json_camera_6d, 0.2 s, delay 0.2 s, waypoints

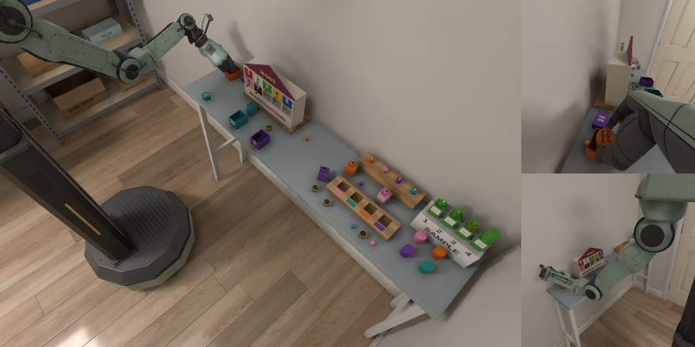R -134 -498 1466, 43 24 87, 56 69 -47, 20, tips 20 28 149, 20 81 150, 8 53 76, -14 51 67. Base. Camera 1008, -2 -55 -83
{"arm": {"position": [-0.134, -0.498, 1.466], "rotation": [0.708, -0.687, -0.162, 0.557, 0.685, -0.469], "gripper": 0.020, "thumb": [0.020, 0.028, 0.149], "index": [0.020, 0.081, 0.150], "middle": [0.008, 0.053, 0.076], "ring": [-0.014, 0.051, 0.067]}, "base": [0.000, 0.000, 0.000]}

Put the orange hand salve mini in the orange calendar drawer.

{"arm": {"position": [-0.133, -0.494, 1.471], "rotation": [0.708, -0.687, -0.163, 0.558, 0.686, -0.468], "gripper": 0.005, "thumb": [0.021, 0.038, 0.147], "index": [0.022, 0.070, 0.147], "middle": [0.008, 0.053, 0.076], "ring": [-0.014, 0.051, 0.067]}, "base": [0.000, 0.000, 0.001]}
